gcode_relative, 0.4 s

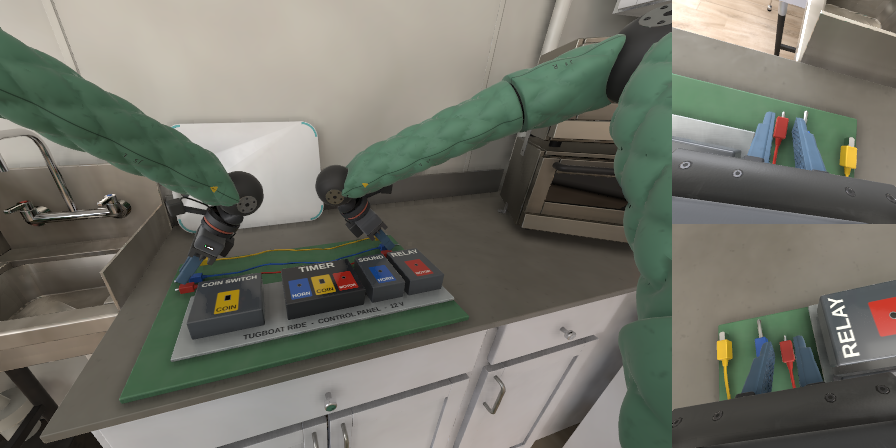R 645 -352 58, -4 -64 -77, -100 6 0, 24. L 671 109 58, 3 64 -77, 100 -5 0, 22. Camera 148 -34 388, 84 -31 -44, -34 -94 0

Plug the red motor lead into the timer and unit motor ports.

T1 G91 G1 X0.9 Y-0.3 Z-22.3
T2 G91 G1 X-0.4 Y-0.7 Z-22.2 A0.0 B-0.4 C0.0 S22.4
